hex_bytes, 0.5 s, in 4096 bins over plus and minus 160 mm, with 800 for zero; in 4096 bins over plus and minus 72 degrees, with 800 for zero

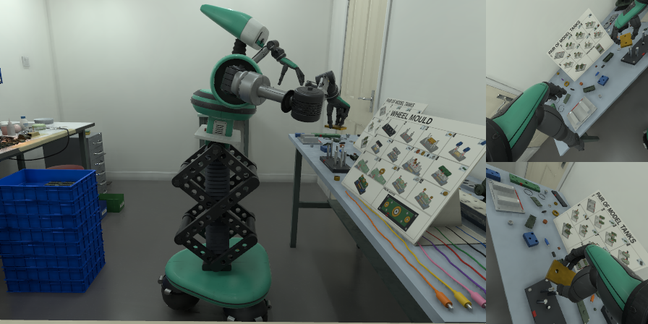R 404 202 1397, 2 100 2, 78 -3 62, 38, tips 14 20 124, 24 72 125, 7 73 125, -10 42 56, -22 42 51. L 255 38 1771, 1 100 0, -97 1 25, 96, tips 15 12 123, 21 -106 124, 4 -106 125, -13 -107 122, -28 -104 102. Base. Camera 1164, 0 26 97, 100 -2 0

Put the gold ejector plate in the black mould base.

65666C76D8097FBA2EC27800800800800800800800800800800800800800800800800800800800800800000800800800800800800800800800800800800800800800800800800
